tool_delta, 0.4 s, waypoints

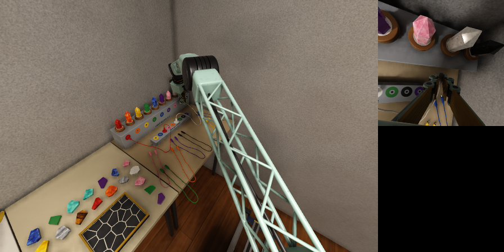R -42 669 1122, 12 93 34, 56 -34 76, 11. Base. Head -2 40. Camera 774, 0 64 77, 100 0 0

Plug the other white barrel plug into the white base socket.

R503500500500500500489 B500500500 E503501
